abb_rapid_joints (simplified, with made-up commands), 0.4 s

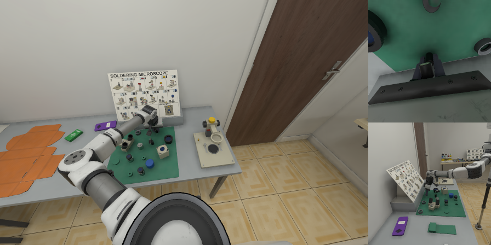R joints -58 82 99 91 108 68 144, 830 108 28, 26 -1 -96, 1 100 0, 19. Torso joints 635. Base. Camera 250 -11 678, 69 -9 -72, -13 -99 0
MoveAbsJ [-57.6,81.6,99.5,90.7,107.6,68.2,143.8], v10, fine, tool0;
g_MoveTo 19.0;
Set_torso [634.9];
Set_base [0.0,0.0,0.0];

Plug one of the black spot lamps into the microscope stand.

MoveAbsJ [-56.9,86.5,95.8,96.0,103.9,72.9,139.2], v200, fine, tool0;
g_MoveTo 0.2;
Set_base [0.0,-0.1,0.0];
